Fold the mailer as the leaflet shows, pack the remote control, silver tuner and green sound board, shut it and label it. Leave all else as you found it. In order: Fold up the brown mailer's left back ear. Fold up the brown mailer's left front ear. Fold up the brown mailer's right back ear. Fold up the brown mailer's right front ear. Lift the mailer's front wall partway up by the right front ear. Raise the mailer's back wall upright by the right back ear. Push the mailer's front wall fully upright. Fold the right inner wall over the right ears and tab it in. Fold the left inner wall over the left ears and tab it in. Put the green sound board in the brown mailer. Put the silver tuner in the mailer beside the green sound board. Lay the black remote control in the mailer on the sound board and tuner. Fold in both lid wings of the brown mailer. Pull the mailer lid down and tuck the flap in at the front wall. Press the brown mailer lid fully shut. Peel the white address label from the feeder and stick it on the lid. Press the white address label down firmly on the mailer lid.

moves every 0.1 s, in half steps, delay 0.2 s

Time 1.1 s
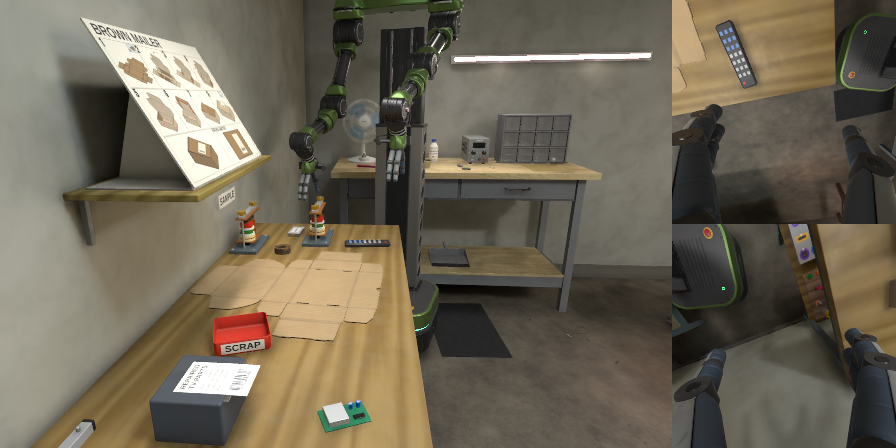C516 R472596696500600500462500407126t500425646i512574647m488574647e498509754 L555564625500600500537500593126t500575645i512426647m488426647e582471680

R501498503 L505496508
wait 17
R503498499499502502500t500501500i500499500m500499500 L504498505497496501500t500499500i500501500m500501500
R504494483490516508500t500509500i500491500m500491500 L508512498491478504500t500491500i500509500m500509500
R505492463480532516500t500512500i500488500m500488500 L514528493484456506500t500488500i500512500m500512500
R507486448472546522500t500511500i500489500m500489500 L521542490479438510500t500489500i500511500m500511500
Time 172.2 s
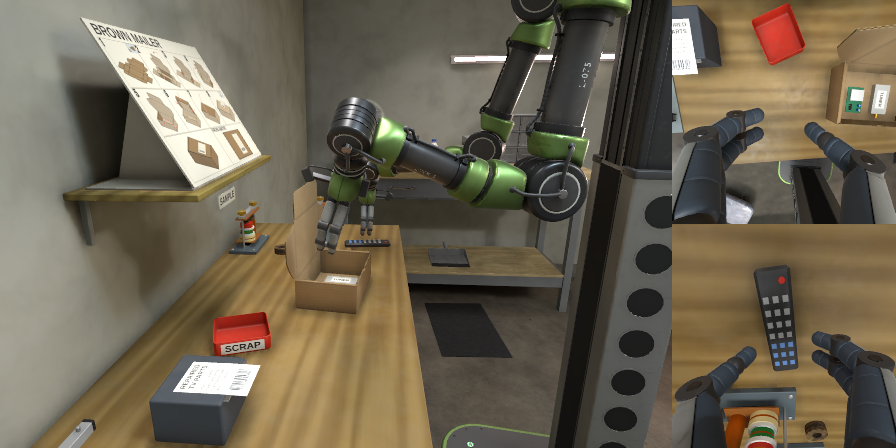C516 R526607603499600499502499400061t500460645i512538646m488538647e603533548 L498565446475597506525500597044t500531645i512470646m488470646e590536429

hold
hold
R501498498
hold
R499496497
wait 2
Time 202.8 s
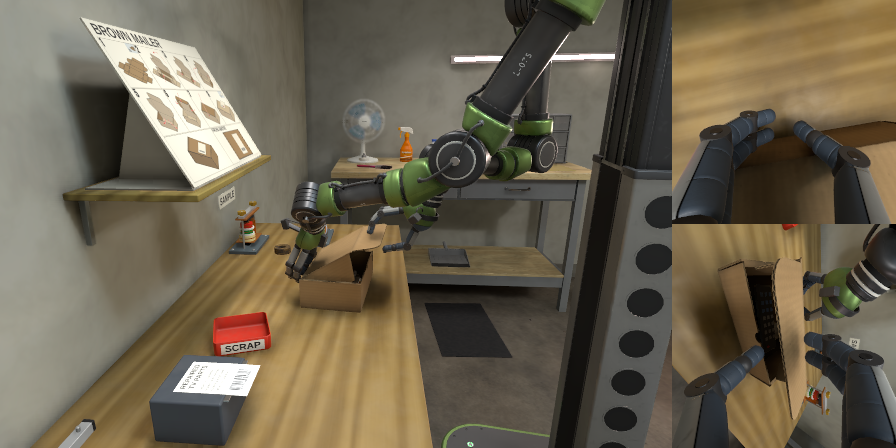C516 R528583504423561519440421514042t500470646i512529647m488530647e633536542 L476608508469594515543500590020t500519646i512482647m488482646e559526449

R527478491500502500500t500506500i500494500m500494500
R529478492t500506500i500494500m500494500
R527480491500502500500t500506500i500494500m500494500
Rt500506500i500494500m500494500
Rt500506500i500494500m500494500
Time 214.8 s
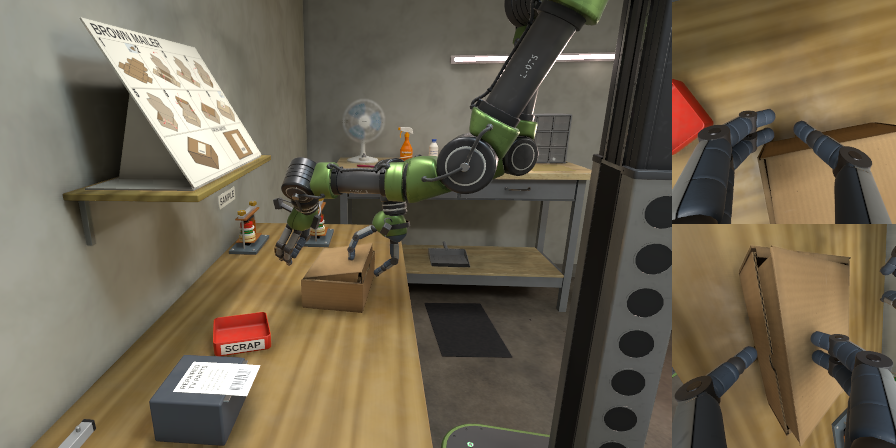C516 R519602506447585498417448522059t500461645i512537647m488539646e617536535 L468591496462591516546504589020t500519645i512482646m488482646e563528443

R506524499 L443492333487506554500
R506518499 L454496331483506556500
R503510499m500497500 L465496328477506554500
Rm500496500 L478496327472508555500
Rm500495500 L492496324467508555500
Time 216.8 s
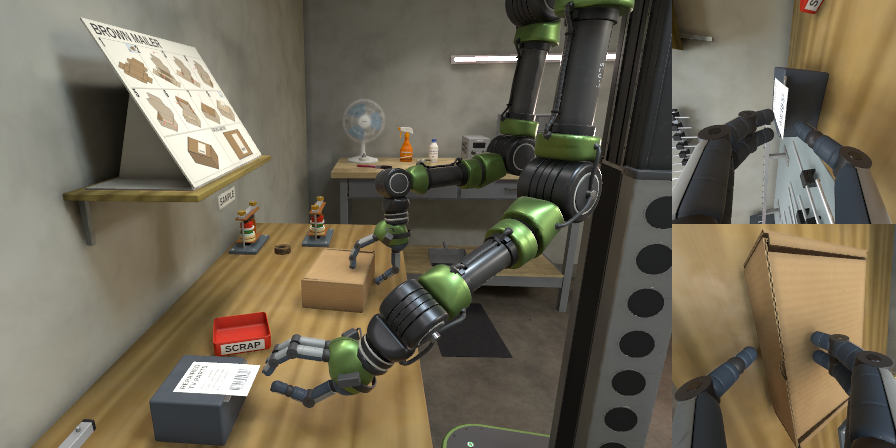C516 R520606506446584499418447522060t500461645i512537647m488539647e617536535 L477602392403521510521598498021t500519645i512481647m488482646e595536427

R503482499491516492500t500505501i500495500m500498500 L494502501
R502450501483538486500m500499500 L486506500t500496499i500504499m500503500
R495424511474558481500t500505500i500495500m500499500 L477508499t500497500i500503500
R487412527470568481500t500505500i500495500m500501500 L474506500t500497499i500503499
R478426550468572480500t500505500i500495500 L474506500t500501500i500500501m500500501
R470446569468572480500t500505500i500495500m500501500 L475504503t500499500i500501500m500501500
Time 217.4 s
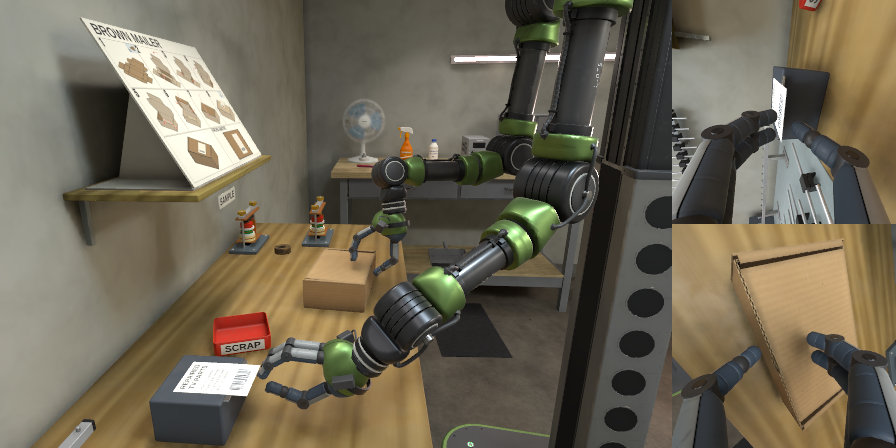C516 R519597507453588502423458549050t500467646i512532647m488538647e616536535 L474603392403521510521598498014t500516645i512485646m488485646e592536426

R465466584468572480500t500505500i500495500m500501500 L472500503t500502501
R461476591468572480500t500505500i500495500 L473500504t500499500i500502499m500502499
R460482593468572480500t500505500i500495500 L477496502t500501501i500501500m500501500
R460482593470572481500t500505500i500495500 Lt500496500i500505500m500504500
R461484591471570479500t500505500i500495500 L497494501
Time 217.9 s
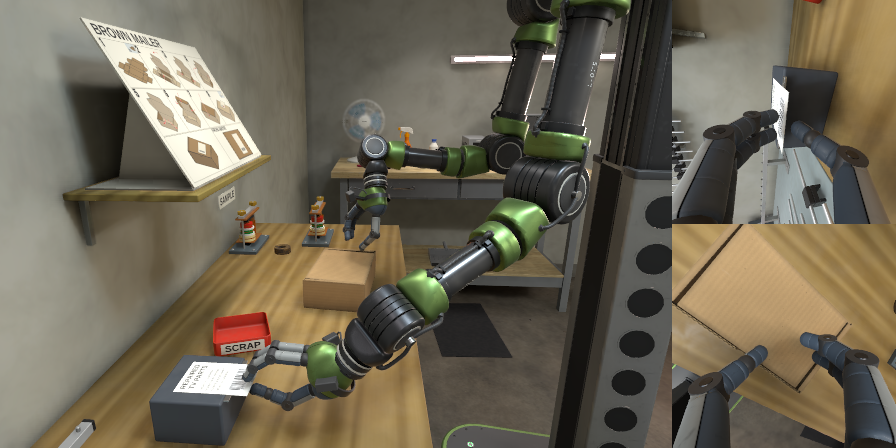C516 R512589523468595501455484588040t500475646i512524647m488539647e609535537 L468604392403521510521598498013t500516645i512486646m488486646e587536423

R462484592471570479500t500505500i500495500 L504488500t500495500i500505500m500504500
R461484594470570481500t500505500i500495500 L510478499t500496500i500505500m500504500
R461484594470572481500t500505500i500495500 L513466499t500496500i500505500m500504500
R470486573476556485500t500505500i500495500 L522452500t500495500i500505500m500504500
Rt500505500i500495500 L531438501t500496500m500505500
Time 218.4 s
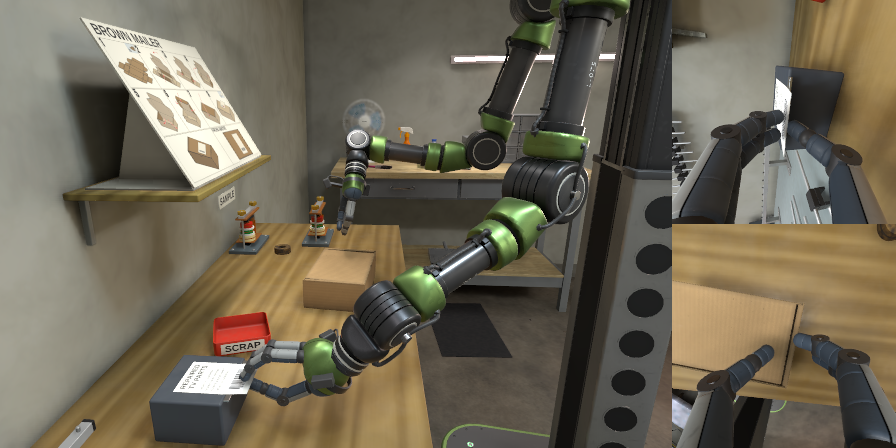C516 R504586542481598493503508600029t500482646i512517647m488539647e600533543 L468601392403521510521598498002t500511645i512493647m488491646e588536424

Rt500505500i500495500 L538428500t500499500i500501500m500501500
R502498504t500505500i500495500 L542424501t500496497i500503498m500503498
Rt500505500i500495500 L533440500t500492496i500507497m500505497
R502498501500500500500t500505500i500494500 L519464500t500490495i500508496m500507497
Rt500505500i500494500
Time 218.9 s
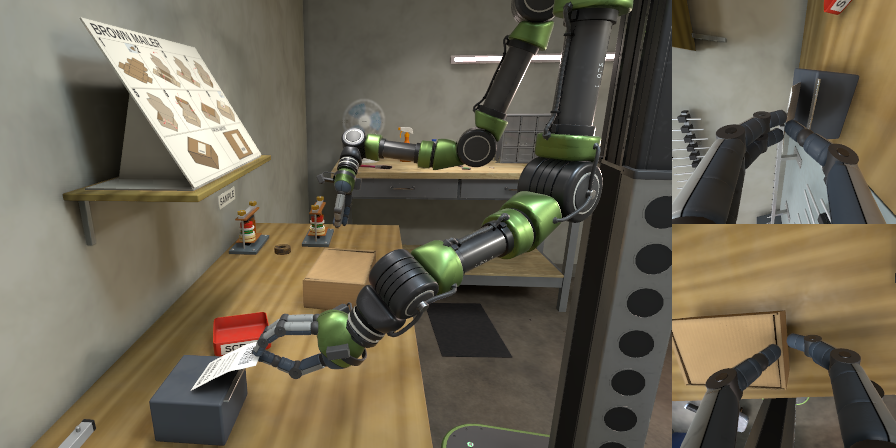C516 R502585547484598489518514597018t500489646i512510647m488539647e597532545 L475588392403521509521598498000t500509645i512495646m488493646e598536429

R500500500t500502499i500498499m500498500 Lm500507497
Rt500505498i500496498m500494500
Rt500502500i500498500m500495500 L503498499
Rm500495500
Rm500495500
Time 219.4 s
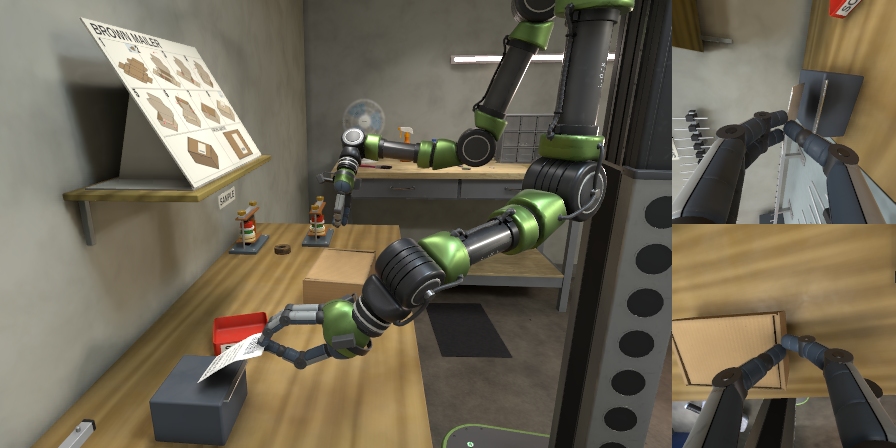C516 R502585547484598489518514597008t500495645i512505646m488535647e597532546 L475586392403521510521598498000t500508645i512496646m488494646e598537430

R504498500m500495500
Rm500495500
R503498499m500495500
Rm500495500
Rm500495500
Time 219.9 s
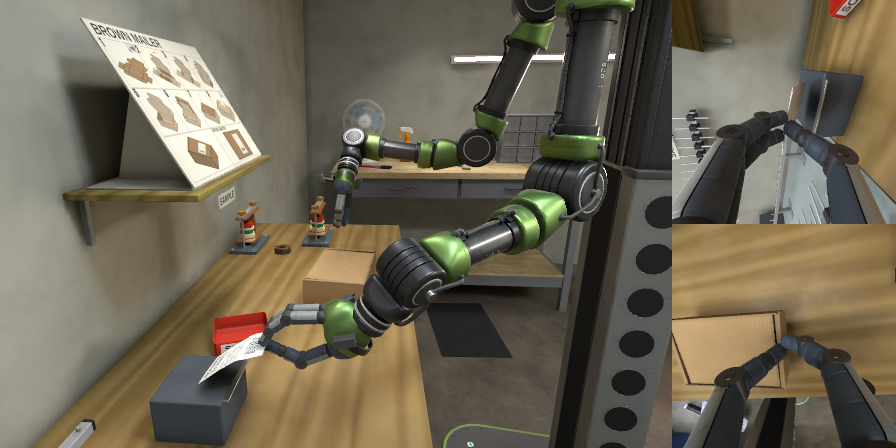C516 R502585547484598489518514597005t500494646i512505647m488529647e597532545 L476586392403521510521598498000t500508645i512496646m488494646e599537430

Rm500495500
Rm500495500
Rm500495500 L496496514500502500500
R502498501m500495500 L477492559500508496500
Rm500495500 L460488607501512491500
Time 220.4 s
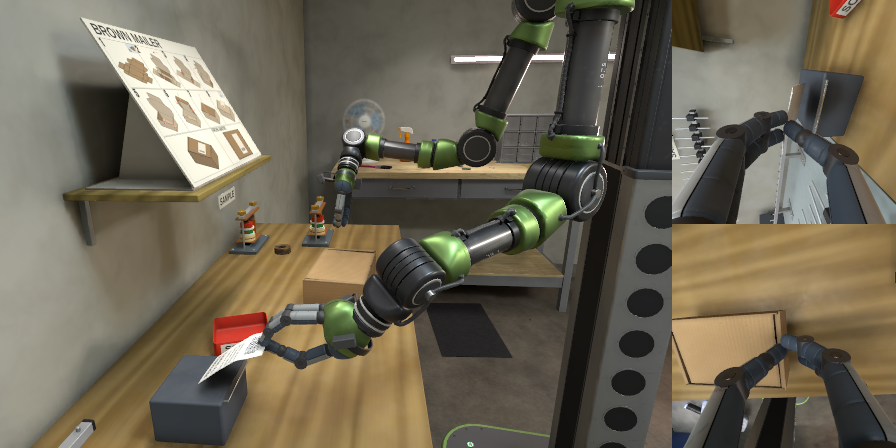C516 R502585547484598489518514597001t500494646i512505647m488521647e597532545 L475586392403521510521598498000t500508645i512496646m488494646e599537430

Rm500495500 L457494646501516487500
Rm500495500 L465504663501518484500
Rm500495500 L482514669497518482500
Rm500495500 L494518669495516482500
Rm500495500 L507518671492514483500
